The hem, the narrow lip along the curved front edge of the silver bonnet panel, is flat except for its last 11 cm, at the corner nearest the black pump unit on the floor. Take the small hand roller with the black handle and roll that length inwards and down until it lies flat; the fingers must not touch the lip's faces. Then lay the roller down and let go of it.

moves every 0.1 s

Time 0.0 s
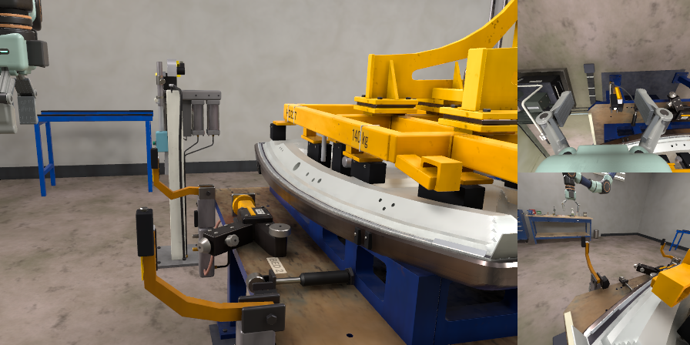C513 R412519412500600500478500598096e379466480

hold
B501497500
B504488500
B509475500
B513464500
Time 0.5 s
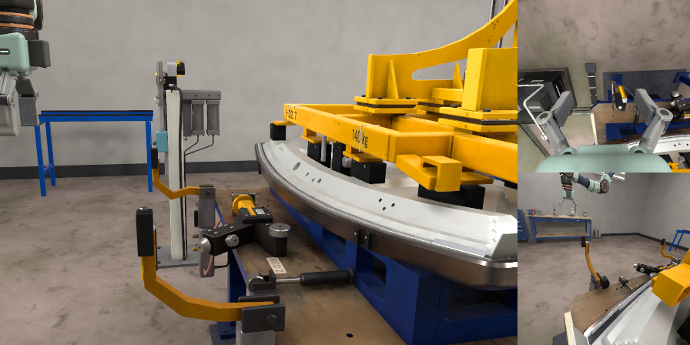C513 R415519407500600500478500598096e382466476

B517455499
B519447499
B521443500
B522440500
B521442499
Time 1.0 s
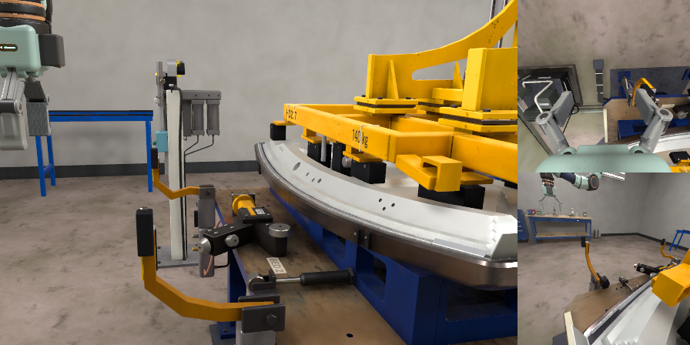C513 R433519379500600500479500598096e398466450

B520445499
B518451500
B514460500
B510470500
B506482500
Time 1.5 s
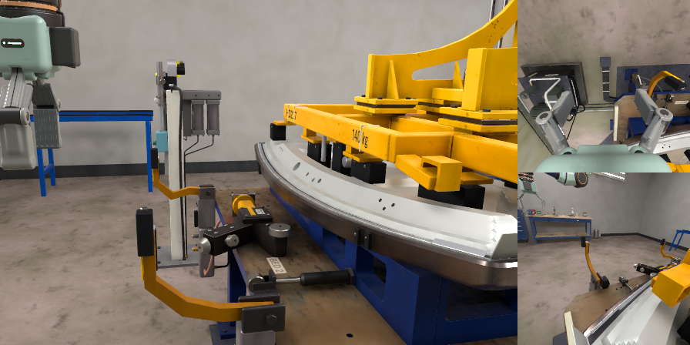C513 R445519358500600500479500598096e412466428

hold
hold
R500500502500500500460 B500500500
R504500506500502501460
R509501513500506501460
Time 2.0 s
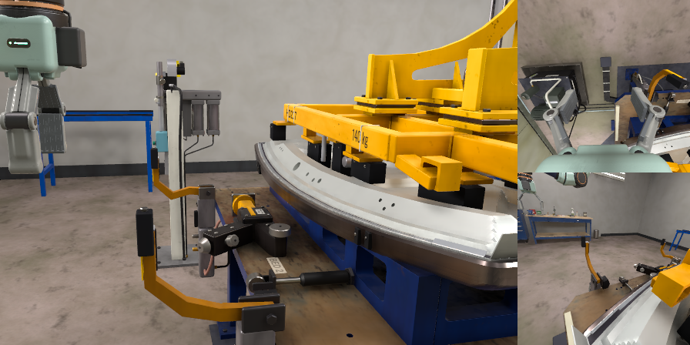C513 R447519359499600500481500598081e413467427

R515503527499510502460
R521503537499514503460
R525503543500516504467
R526503545500518504500
R527504546499518504500
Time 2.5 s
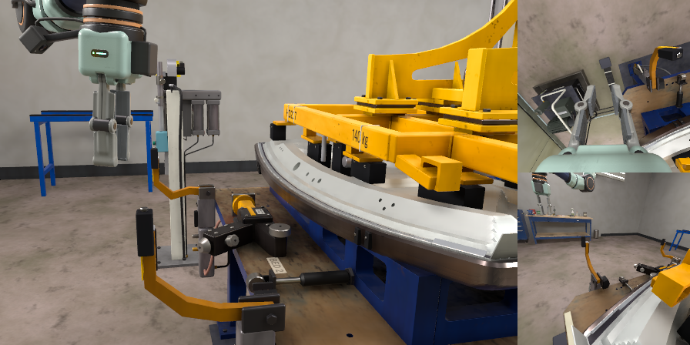C513 R458520378493600499506501600027e416472439

R527504546500518504500
R528504547500518504500
R527503546500518504500
R527503547500518504500
R527503548500518504500
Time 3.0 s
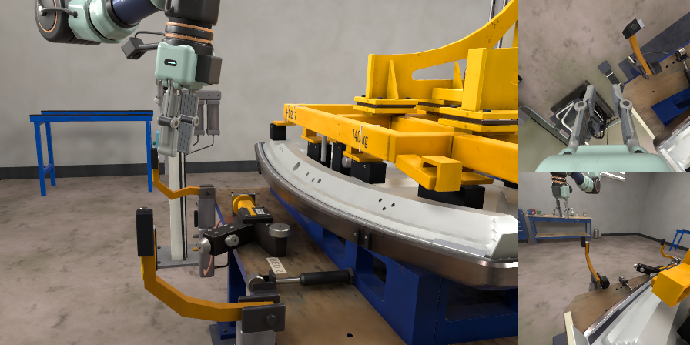C513 R474522406485599501542506591027e420474449

R527503547500518503500
R527503545500518503500
R527503545500518504500
R525503543500518504500
R522502538500518503500
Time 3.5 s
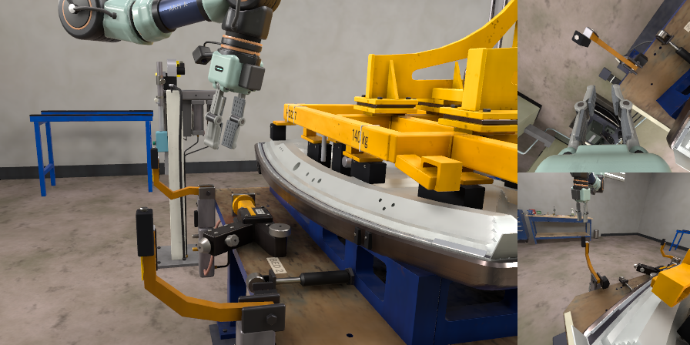C513 R486523428479598504567511574027e428472456

R519501534500518503500
R518501530500518504500
R516501526500518504500
R513500522500519504500
R510499518500518504500
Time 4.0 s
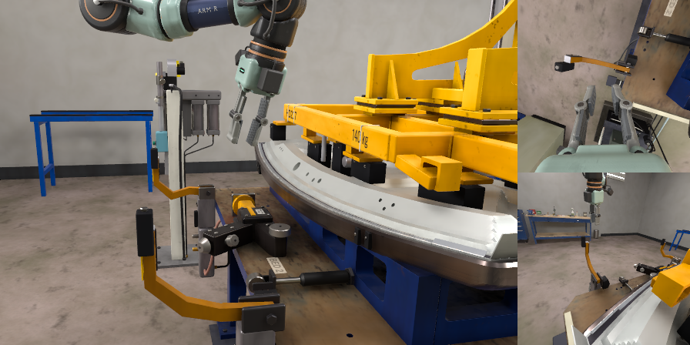C513 R495524444473596512588519544027e436469459

R510499518500518504500
R509499517500518504500
R509499516500518504500
R509500517499518504500
R510499517499518504500
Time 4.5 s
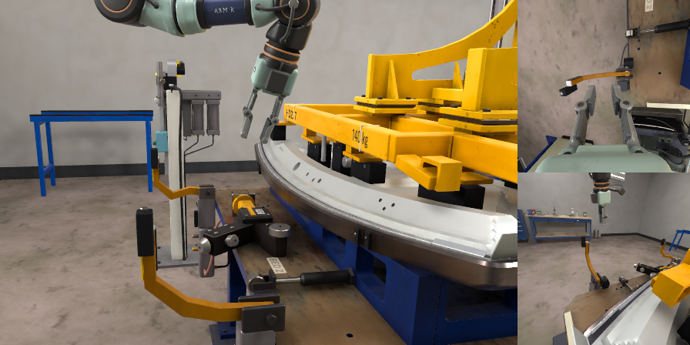C513 R500524453471594519595526515027e442465460

R509499517500518504500
R510499516500518504500
R509500516499517504500
R509499517499518504500
R509499517499518504500
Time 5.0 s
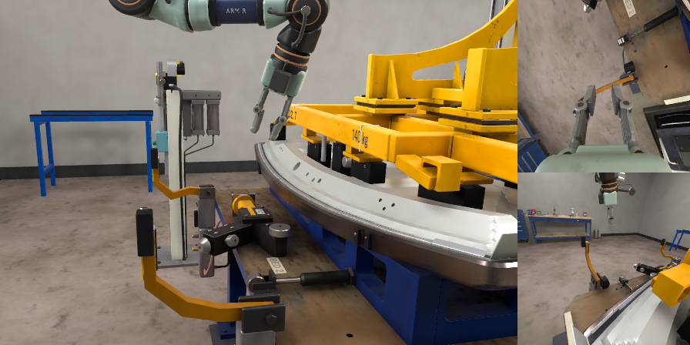C513 R505523463471592528591535479027e447461461

R509500517500518504500
R510500517500518504500
R510499516499518504500
R510499517499518504500
R509500517499518504500
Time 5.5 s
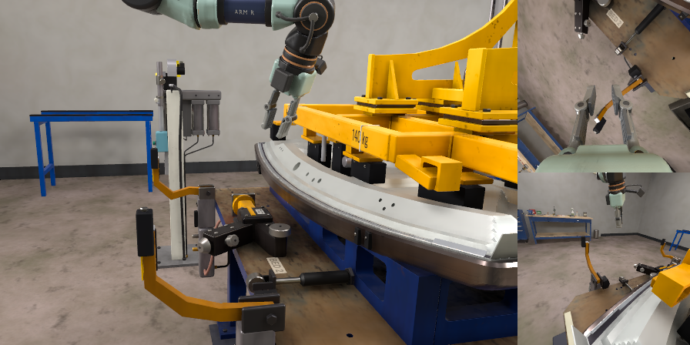C513 R510523473475590535576541450027e450459463

R509499516500518504500
R510499517500518504500
R510500517499518504500
R509500517499518504500
R509499516499518504500
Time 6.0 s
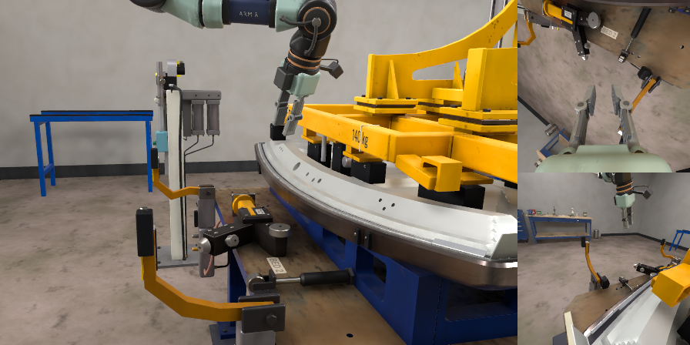C513 R515523482481589542550545427027e452458465

R510499517499518504500
R509500516500518504500
R509500516500518503500
R508500515499516503500
R507500512499512503500
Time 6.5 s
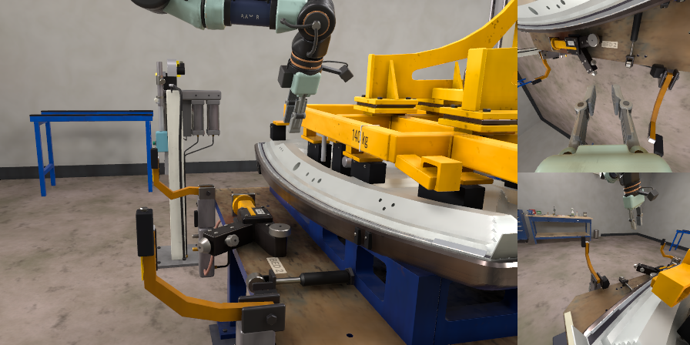C513 R520523490488588545522547414027e452458468

R505500507500508502500
hold
hold
hold
hold
R500503500e499504500
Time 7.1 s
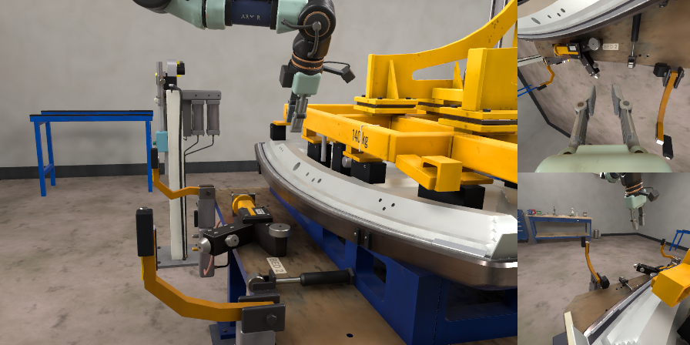C513 R521523491489588546517547413027e452458469

R500507500e499508500
R500511500e499512500
R500515500e500515500
R500518500e500519500
R500521500e500521500
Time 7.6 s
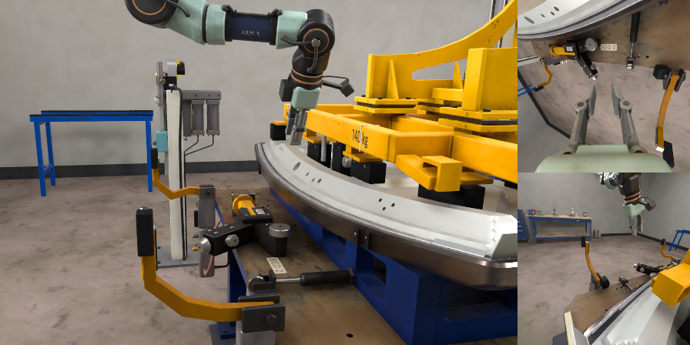C513 R521531491489588546517547413027e452465469

R500524500e500521500
R500527500e501520500
R500526500e501521500
R501521500e500522500
R500521500e499522500
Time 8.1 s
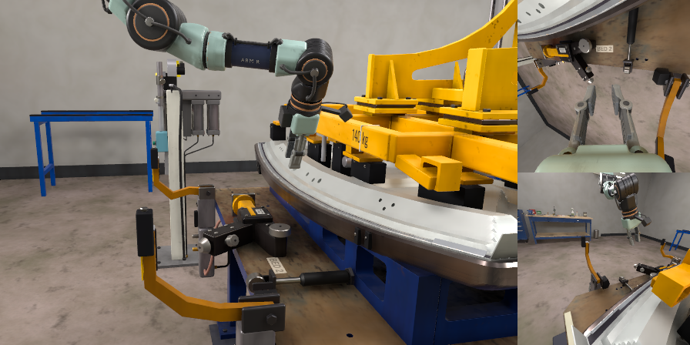C513 R521543491489588546517547414027e453476469

R500522500e499522500
R500522500e500522500
R500521500e500522500
R500521500e499522500
R500521500e499521500
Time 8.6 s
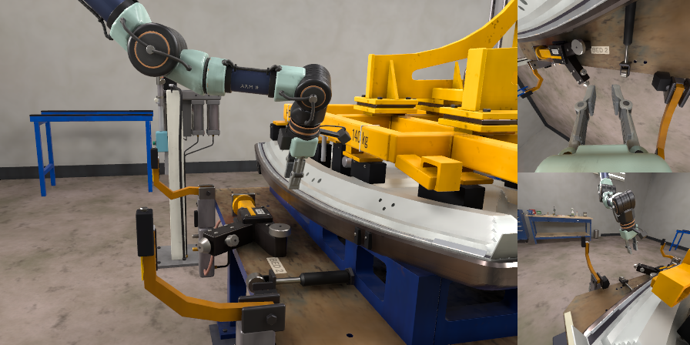C513 R521555491489588546517547414027e453488469

R500522500e500521500
R500521500e500521500
R500521500e500521500
R500521500e499522500
R500520500e499522500
